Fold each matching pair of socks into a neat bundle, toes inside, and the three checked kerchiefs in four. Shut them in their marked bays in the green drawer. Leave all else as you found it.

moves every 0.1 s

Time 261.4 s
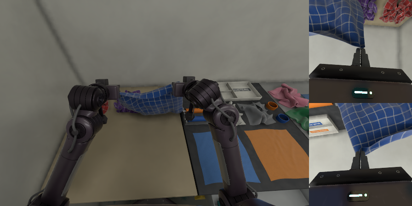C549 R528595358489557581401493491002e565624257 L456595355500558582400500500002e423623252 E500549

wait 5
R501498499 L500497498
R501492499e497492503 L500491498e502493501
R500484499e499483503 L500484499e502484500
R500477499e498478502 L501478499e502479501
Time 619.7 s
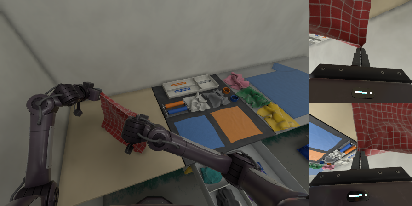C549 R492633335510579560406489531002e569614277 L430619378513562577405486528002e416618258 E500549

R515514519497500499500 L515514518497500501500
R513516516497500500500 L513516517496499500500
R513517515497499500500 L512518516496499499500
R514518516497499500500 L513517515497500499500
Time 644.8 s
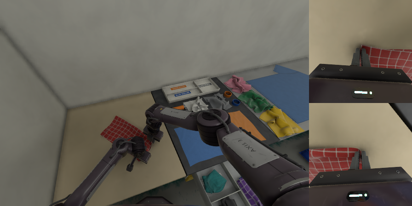C549 R498697341495600497587502450007e547587301 L482698314500600506413497550004e431626244 E500549

R499488499501500502500 L499488499501500502500
R499485499501500503504 L499484499501500503500
R499485499502501503504 L500485499501500503500
R500489500 L500490499
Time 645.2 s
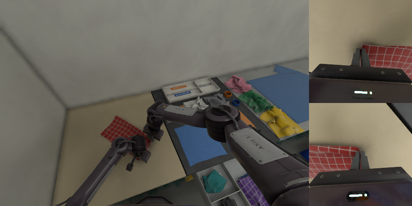C549 R498692341492600499586507450003e554584303 L482692314497600508413494549004e433627242 E500549

hold
hold
hold
hold
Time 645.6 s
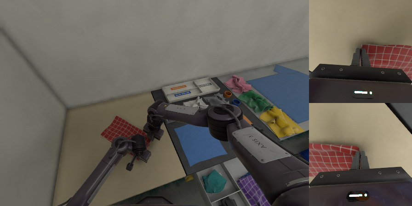C549 R497691341491600499586507450003e555583303 L481691314497600508413493549004e434627241 E500549

hold
L501499499
hold
hold
L501500499
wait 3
R496487501501500501500 L496487501502500502500
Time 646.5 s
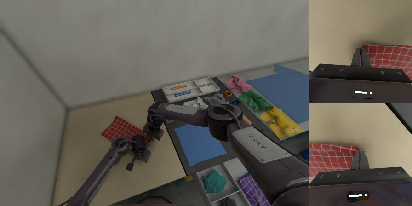C549 R497691341491600499586507450003e555583303 L482691314497600508413493549004e434627242 E500549

R492475504502500502500 L492474504504500503500
R490469505502500503500 L490470504504500504500
R490470504501501503500 L490471504504500504500
R491470505502501503500 L491470505504500504500
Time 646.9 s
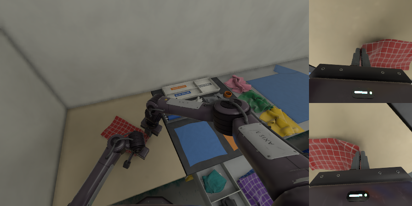C549 R493679344487599502585512449003e558578306 L478679316492599514414486549004e437627238 E500549

R491471504502501503500 L490470505504500504500
R492469504503504504500e510485504 L488469507507503504500
R493467502504508504500 L486468508509507503500e497500498
R494467501505510504500 L485468508510508502500e496500497
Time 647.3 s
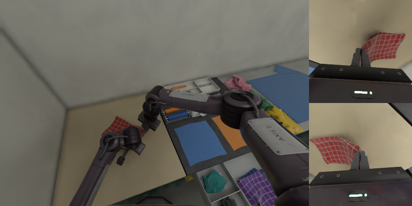C549 R489666346482598508581519445003e563572307 L472666319488596524417477551004e438628235 E500549

R493467501505510505500 L484468509510508502500
R494467501504510505500 L484467509510508503500
R494467502504510505500 L485467509510508502500
R494468502504510505500 L486467509510508502500
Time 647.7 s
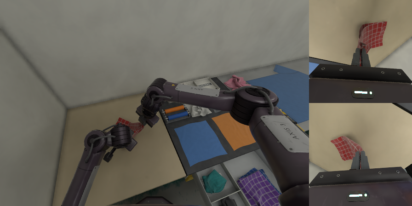C549 R486651347477596518570529434003e569568307 L465652324489591540425466557004e436627233 E500549

R496468501505511505500 L487467509510509503500
R506471498505512506500 L498471508509510503500
R516474495505513507500 L510474507507511504500
R522476493506514507500 L517475507506512504500
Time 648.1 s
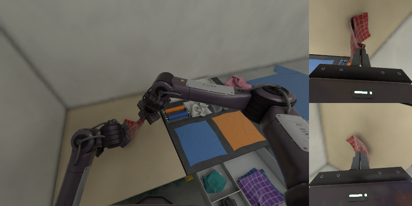C549 R489638347473592529554540426003e579566306 L464639328492585553436455562004e436627234 E500549

R523477493506514507500 L518475507506512504500e501500513
R522476493505513508500 L517476506507512504500e498499513
R520476493505513508500 L515475507507512504500e504500514
R520476492506513507500 L516476507506512504500e510501513
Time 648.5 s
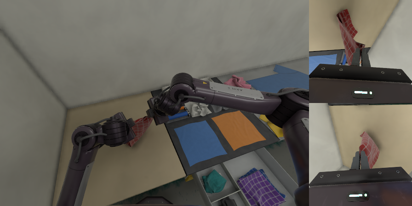C549 R498628344470585543532551420003e591565301 L471628331498579562451445568004e436627238 E500549

R521476492506514507500 L516476507506512504500e512500513
R521476493505514508500 L516475506507512504500
R521476493505513508500 L516475506507512504500
R521476493506513507500 L516476506506513504500e507499512
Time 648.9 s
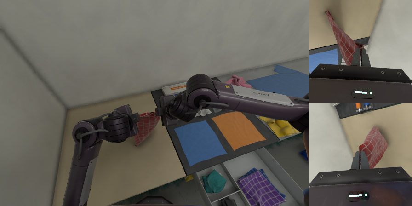C549 R507618341471578556509560421003e602563294 L478618335505573569468436570004e441627244 E500549

R521476493506514507500 L516475506506513504500e510499511
R521475493505514507500 L516475506507512503500e514499512
R520477493505513507500 L515477506507511503500e517498512
R512486496503508504500 L508486503504507502500e511498508
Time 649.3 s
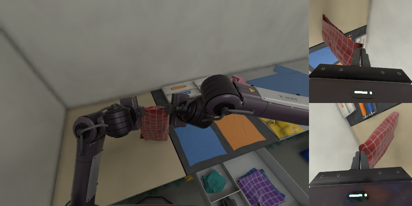C549 R517607338475569568486567427003e608560290 L486607338515566573484428568004e448627248 E500549

R504495498 L502494500e503499503
hold
hold
L498500499
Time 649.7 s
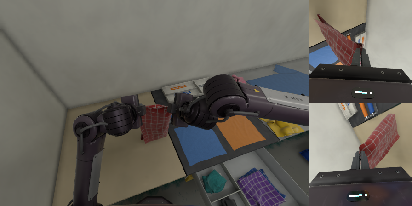C549 R518606338476569569484567427003e608560289 L486606338516566574486428568004e449627248 E500549

hold
R499500498
R498500498
hold
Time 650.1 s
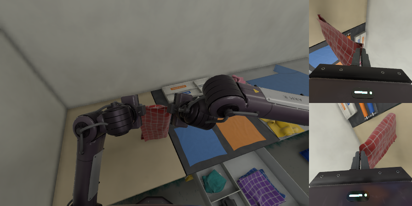C549 R517606338476569569484567427003e608560290 L486606338516566574486428568004e448627248 E500549

hold
hold
hold
hold
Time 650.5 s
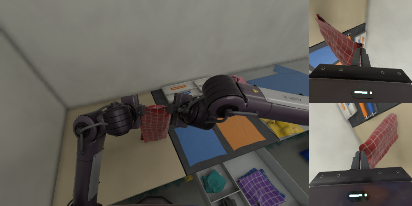C549 R517606338476569569484567427003e608560290 L486606338516566574486428568004e449627248 E500549

hold
B502499493
B504496481
B507493467
